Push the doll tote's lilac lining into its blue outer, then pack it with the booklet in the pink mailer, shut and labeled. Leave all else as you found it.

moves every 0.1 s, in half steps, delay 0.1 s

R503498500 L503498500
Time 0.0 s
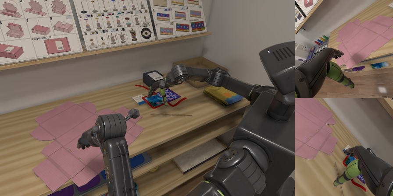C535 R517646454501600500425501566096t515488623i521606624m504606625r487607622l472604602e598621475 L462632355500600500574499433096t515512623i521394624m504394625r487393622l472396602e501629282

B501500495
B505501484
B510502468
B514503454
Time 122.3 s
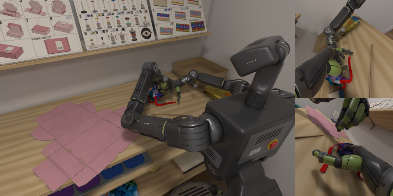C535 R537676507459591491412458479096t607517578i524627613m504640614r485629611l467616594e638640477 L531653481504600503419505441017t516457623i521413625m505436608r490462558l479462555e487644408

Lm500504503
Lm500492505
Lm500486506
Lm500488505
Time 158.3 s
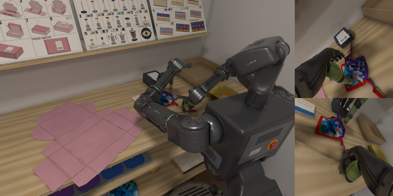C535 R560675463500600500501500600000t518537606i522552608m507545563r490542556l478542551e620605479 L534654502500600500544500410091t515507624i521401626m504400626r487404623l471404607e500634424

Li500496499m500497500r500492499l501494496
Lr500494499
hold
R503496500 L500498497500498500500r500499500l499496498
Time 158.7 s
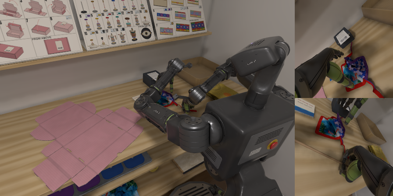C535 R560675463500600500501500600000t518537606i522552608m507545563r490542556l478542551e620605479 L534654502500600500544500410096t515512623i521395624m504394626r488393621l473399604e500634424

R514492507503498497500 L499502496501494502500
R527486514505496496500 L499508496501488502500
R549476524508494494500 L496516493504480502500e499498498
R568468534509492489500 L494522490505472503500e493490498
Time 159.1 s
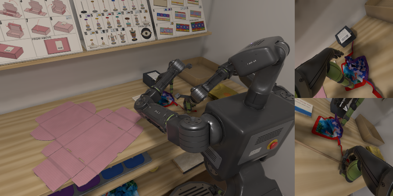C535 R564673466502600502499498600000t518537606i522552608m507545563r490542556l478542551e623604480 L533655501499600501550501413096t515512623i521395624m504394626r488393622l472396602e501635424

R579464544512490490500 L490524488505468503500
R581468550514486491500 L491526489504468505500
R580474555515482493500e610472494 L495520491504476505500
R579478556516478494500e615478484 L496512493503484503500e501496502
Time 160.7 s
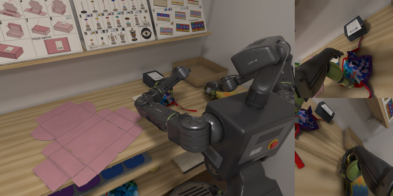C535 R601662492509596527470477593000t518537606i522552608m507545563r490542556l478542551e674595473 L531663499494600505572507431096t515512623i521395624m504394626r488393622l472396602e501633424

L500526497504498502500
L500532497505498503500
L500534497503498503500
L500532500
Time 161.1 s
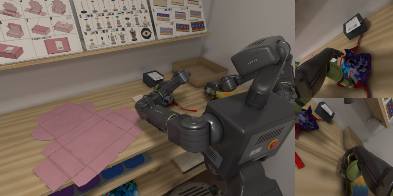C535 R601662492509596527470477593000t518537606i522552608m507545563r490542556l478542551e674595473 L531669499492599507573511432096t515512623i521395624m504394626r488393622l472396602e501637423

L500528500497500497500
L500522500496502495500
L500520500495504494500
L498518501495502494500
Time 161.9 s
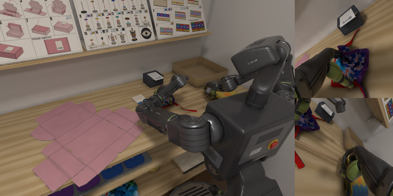C535 R601662492509596527470477593000t518537606i522552608m507545563r490542556l478542551e674595473 L531677500497600503572504430096t515513623i521394624m504394625r488393622l472396602e502641422

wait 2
R497498515501496502500 L499502490
R496498535503492500500 L500502484t501499500
R493496560504488502500 L501502476
R487496581505482503500 L501502467e484504487
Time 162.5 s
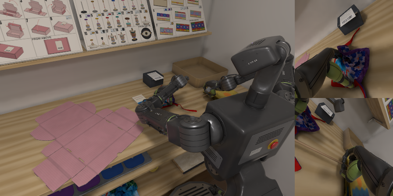C535 R600662498507596528466476591000t518537606i522552608m507545563r490542556l478542551e678596471 L531677498497600503572504430096t516512623i521393624m504394625r488393622l472396602e501642421

R484498592507478505500 L502502462e480502485
R476500596507478505500e503506500 L501502460
R465500598505476506500e486504509 L499502459
R454500594506474508500e472504516 L496502459i500501501
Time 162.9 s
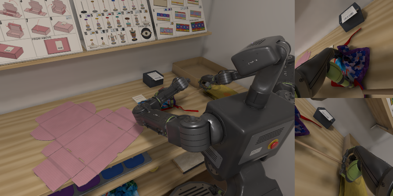C535 R596662516501595532455472585000t518537606i522552608m507545563r490542556l478542551e679597471 L532677492497600503572504430096t516512623i521393624m504394625r488393622l472396602e498642418

R448502591506472508500e460506521 L492502462
R446502588506472508500e450508524 L488502463t499499500
R438504581506472508500 L483502462i500501500
R430508572504472507500 L483502462t499497500
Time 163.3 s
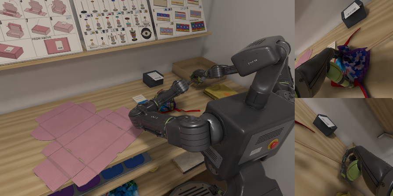C535 R585664537490594534441467573000t518537606i522552608m507545563r490542556l478542551e671598475 L531677484497600503572504430096t516512623i521395625m504394625r488393622l472396602e494644414

R424512562504474507500 L482502463t499496501i499499500
R423512549504476507500 L483504467t499497500i499497499
R438508532502482506500 L487504475i499496499
R456502519501488504500 L490502479t498499500
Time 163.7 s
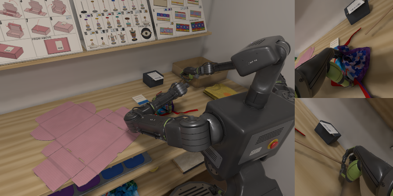C535 R569667551479592532429463560000t518537606i522552608m507545563r490542556l478542551e653599480 L527677477497600503572504430096t516509623i521395624m504394625r488393622l472396602e489645409

R478500508
R491496502501498502500 L498502494i500499500
hold
hold
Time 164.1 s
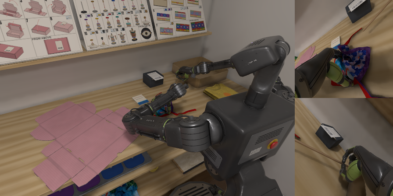C535 R563667554476592532426461556000t518537606i522552608m507545563r490542556l478542551e644598481 L526677475497600503572504430096t515509623i521394624m504394625r488393622l472396602e488645408

hold
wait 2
Li501501500
hold
hold
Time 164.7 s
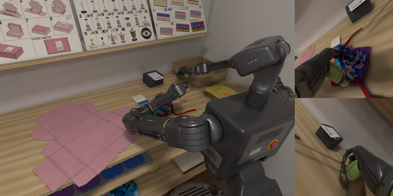C535 R563667554475592532427461555000t518537606i522552608m507545563r490542556l478542551e644599481 L526677475498600502572503430096t515509623i521394624m504394625r488393622l472396602e488645408

Li500502501
hold
Li500502500
hold
Li499502500
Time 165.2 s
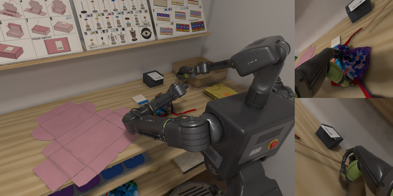C535 R563667554475592532427461555000t518537606i522552608m507545563r490542556l478542551e644599481 L526677475498600502572503430096t515509623i521394624m504394625r488393622l472396602e488645408

Lt500499500i499506502
Li499507503
Li500508503
Li500506501
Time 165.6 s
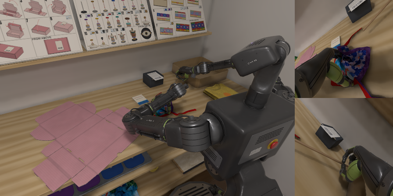C535 R563667554475592532427461556000t518537606i522552608m507545563r490542556l478542551e644599481 L526677475497600502572504430096t515509623i521397625m504394625r488393622l472396602e488645408

hold
hold
Li500505502
Li500506502
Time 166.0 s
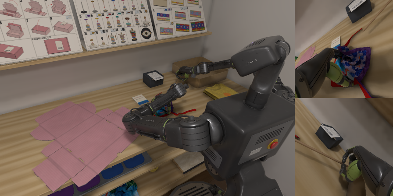C535 R563667554475592532427461556000t518537606i522552608m507545563r490542556l478542551e644599481 L526677475497600503572504430096t515509623i521400625m504394625r488393622l472396602e488645408

Li500505501
Li500502500
hold
Li500503501
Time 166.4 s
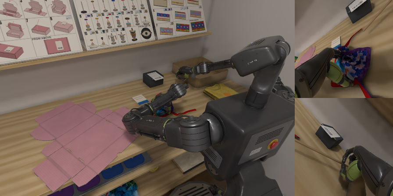C535 R563667554475592532427461555000t518537606i522552608m507545563r490542556l478542551e644599481 L526677475497600503572504430096t515509623i521401626m504394625r488393622l472396602e488645408

hold
hold
Li500502500
Li500501500
hold
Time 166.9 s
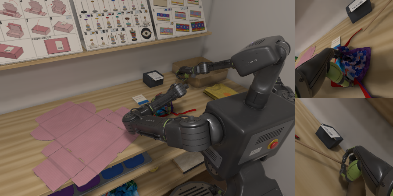C535 R563667554475592532427461555000t518537606i522552608m507545563r490542556l478542551e644599481 L526677475497600503572504430096t515509623i521401626m504394625r488393622l472396602e488645408

Li500502501
hold
Li500501500
Li500500499
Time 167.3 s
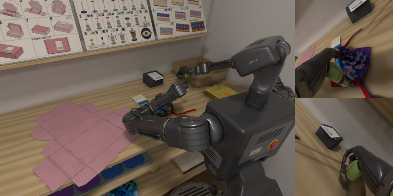C535 R563667554475592532427461555000t518537606i522552608m507545563r490542556l478542551e644599481 L526677475497600503572504430096t515508623i521401626m504394625r488393622l472396602e488645408

Li500499499
hold
Li500502501
Li500503501
Li500504501
Li500503501
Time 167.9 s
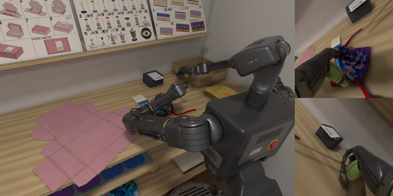C535 R563667554475592532427461555000t518537606i522552608m507545563r490542556l478542551e644599481 L526677475497600503572504430096t515509623i521401626m504394625r488393622l472396602e488645408

hold
hold
Li500501500
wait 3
Li500501500
Lt501499500
hold
Li500502501
Li500503501
hold
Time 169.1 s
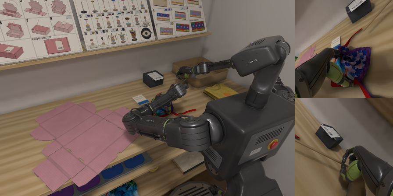C535 R563667554475592532427461556000t518537606i522552608m507545563r490542556l478542551e644599481 L526677475497600503572504430096t516508623i521401626m504394625r488393622l472396602e488645408

Li500503501
Li500504501
Li500503501
Lt500500501i500502500
hold
Li500501500
Li500502501
Li500503501
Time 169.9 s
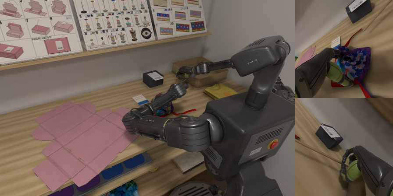C535 R563667554475592532427461555000t518537606i522552608m507545563r490542556l478542551e644599481 L526677475497600503572504430096t516508623i521401626m504394625r488393622l472396602e488645408

Li500501500
hold
Li500500499
Li500501501
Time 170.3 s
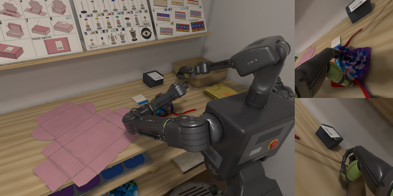C535 R563667554475592532427461555000t518537606i522552608m507545563r490542556l478542551e644599481 L526677475497600503572504430095t516508624i521401626m504394625r488393622l472396602e488645408

Li500503501
Li500503501
Li500500499
Li500496499
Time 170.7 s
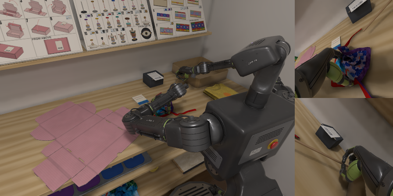C535 R563667554475592532427461555000t518537606i522552608m507545563r490542556l478542551e644599481 L526677475497600503572504430095t516508624i521403627m504394625r488393622l472396602e488645408

Li500495498
Li500494498
Lt499500500i501493498
Li501492497
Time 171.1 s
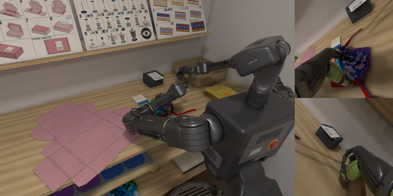C535 R563667554475592532427461556000t518537606i522552608m507545563r490542556l478542551e644599481 L526677475497600503572504430096t516508624i521401626m504394625r488393622l472396602e488645408

Li501492497
hold
hold
Li500495498
Li500494498
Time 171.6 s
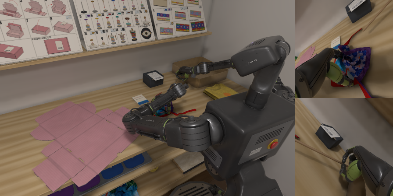C535 R563667554475592532427461555000t518537606i522552608m507545563r490542556l478542551e644599481 L526677475497600503572504430096t515508624i521396625m504394625r488393622l472396602e488645408

R493500495500498500500
R485502489502494499500
R472506482503490497500 Li500500499
R465510477503490497500 Li500503501
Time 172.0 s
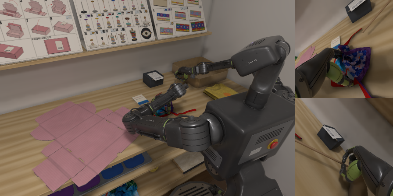C535 R560668552475591531424461552000t518537606i522552608m507545563r490542556l478542551e642599481 L526677475498600502572503430096t515508624i521391623m504394625r488393622l472396602e488645408

R461512475503488497500
R461510473503488497500
R467506473504492499500
R474504472504494499500
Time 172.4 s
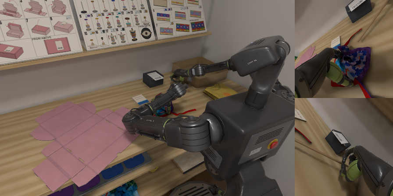C535 R552671547474591532419461545000t518537606i522552608m507545563r490542556l478542551e639602482 L526677475498600502572503430096t516508623i521396625m504394625r488393622l472396602e488645408

R481504471
R484500472 Li500498499
R487502472 Li500497499
R488500476
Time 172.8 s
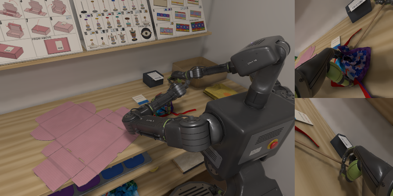C535 R548672541474591532419461543000t518537606i522552608m507545563r490542556l478542551e641606482 L526677475498600502572503430096t516508623i521396625m504394625r488393622l472396602e488645408

R492500481
R495498488
R498496494
Li500501501
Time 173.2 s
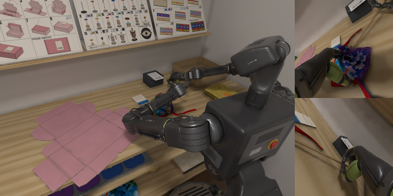C535 R547672538474591532419461543000t518537606i522552608m507545563r490542556l478542551e642607482 L526677475498600502572503430096t516508624i521393624m504394625r488393622l472396602e488645408

hold
R500498497
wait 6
Li500501501
hold
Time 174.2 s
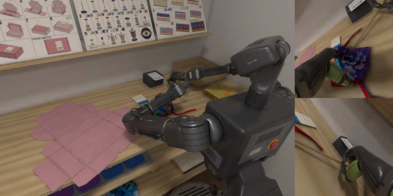C535 R547672538474591532419461543000t518537606i522552608m507545563r490542556l478542551e642607482 L526677475498600502572503430096t516508624i521394624m504394625r488393622l472396602e488645408

hold
hold
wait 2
Li500498500
Li500498499
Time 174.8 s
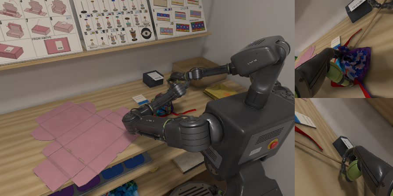C535 R547672538474591532419461543000t518537606i522552608m507545563r490542556l478542551e642607482 L526677475498600502572503430096t516508624i521396625m504394625r488393622l472396602e488645408

hold
hold
R500498494
R501498492
